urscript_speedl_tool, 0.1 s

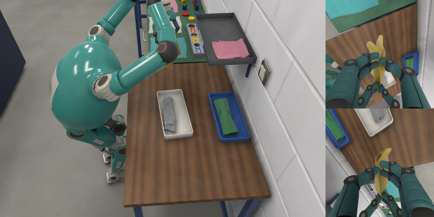R 13 785 1177, 25 97 -3, -92 25 31, 0, tips 0 -8 143, 12 8 145, -12 7 145. L 45 782 1273, 22 97 -12, 91 -24 -32, 0, tips 0 8 143, 12 -9 145, -12 -8 145. Base. Camera 1045, -1 74 68, 100 1 0

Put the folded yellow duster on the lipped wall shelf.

speedl(in_tool([-0.004, -0.048, -0.026, 0.21, -0.13, -0.48]), a=5) # right
rq_move(255) # right
set_thumb([0.000, 0.000, 0.000]) # right
set_index([0.000, -0.012, -0.002]) # right
set_middle([0.000, 0.000, 0.000]) # right
speedl(in_tool([-0.001, 0.000, -0.044, -0.26, 0.17, -0.45]), a=5) # left
rq_move(255) # left
set_thumb([0.000, 0.000, 0.000]) # left
set_index([0.000, 0.000, 0.000]) # left
set_middle([0.000, 0.000, 0.000]) # left
set_base([0.000, 0.000, 0.00])
